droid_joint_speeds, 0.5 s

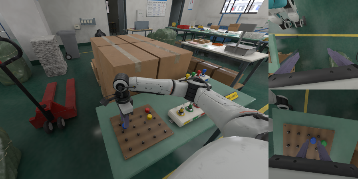R joints 66 44 -70 101 -106 96 -27, 463 -212 44, 0 0 -100, 99 -16 0, 38. L joints 141 60 -124 101 -65 97 -144, 417 342 281, 0 0 -100, 0 100 0, 128. Torso joints 351. Base. Camera 141 -50 527, 66 -46 -59, -58 -82 0

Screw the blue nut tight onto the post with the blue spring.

[-0.06, -0.01, -0.04, -0.03, -0.06, -0.08, -0.02, 0.81, 0.00, 0.00, 0.00, 0.00, 0.00, 0.00, 0.00, 0.00, 0.000, 0.000, 0.000, 0.000]
